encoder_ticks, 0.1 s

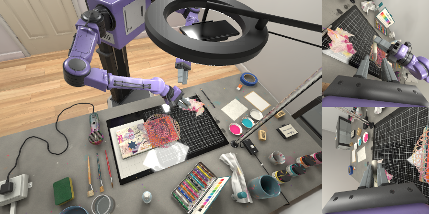R joints 83 65 75 108 33 28 102, 606 -222 126, 72 35 -61, -26 -68 -69, 15. L joints 71 27 91 102 37 34 72, 522 -123 172, 41 -76 -50, -37 -64 67, 35. Torso joints 742. Camera 704 -737 821, -25 51 -83, 86 51 6
2991,2789,2896,3280,2421,2369,3214,15,2851,2354,3087,3210,2474,2438,2864,35,742

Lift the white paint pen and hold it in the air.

2976,2776,2906,3274,2407,2337,3227,0,2828,2306,3101,3176,2434,2502,2930,35,742
